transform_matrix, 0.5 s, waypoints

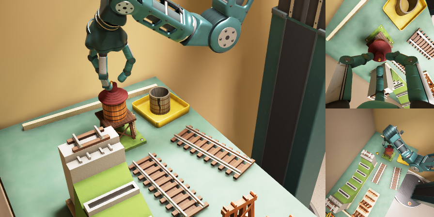R 472 -109 198, 0 0 -100, -35 94 0, 34, tips 0 -26 152, 21 12 151, -22 13 152. Base. Camera 790 679 726, -41 -69 -60, -85 52 -2
matrix: -0.937 -0.350 0.004 0.472 -0.350 0.937 0.001 -0.109 -0.004 0.000 -1.000 0.198; gripper: 0.034; thumb: 0.000 -0.026 0.152; index: 0.021 0.012 0.151; middle: -0.022 0.013 0.152
base: 0.000 0.000 0.000

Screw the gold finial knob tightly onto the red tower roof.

matrix: -0.795 -0.607 0.004 0.539 -0.607 0.795 0.001 -0.084 -0.004 -0.001 -1.000 0.218; gripper: 0.040; thumb: 0.000 -0.029 0.153; index: 0.024 0.014 0.152; middle: -0.024 0.015 0.153
